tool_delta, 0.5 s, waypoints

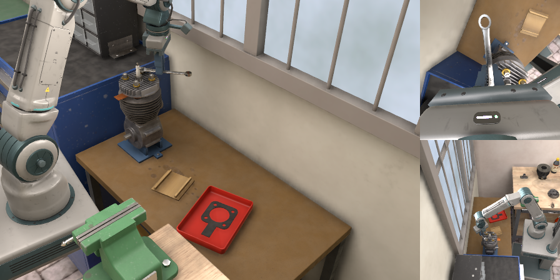R -142 666 1206, -1 100 1, -16 0 -99, 13. Base. Camera 943, 1 61 79, 100 -2 0

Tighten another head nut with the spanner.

R516495499500500499487 B500500501
